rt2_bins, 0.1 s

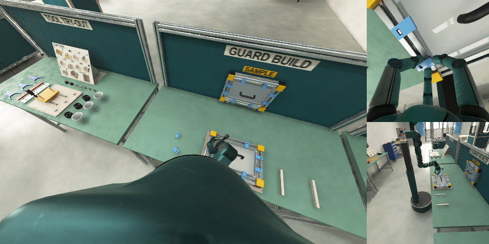R 373 -104 83, 0 2 -100, -92 -40 -1, 22, tips 0 -19 152, 16 9 151, -17 10 152. Base. Camera 97 15 842, 52 12 -85, 22 -97 0

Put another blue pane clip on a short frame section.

0 128 128 128 128 128 128 243 128 125 129 131 129 130 125 130 130 128 128 128
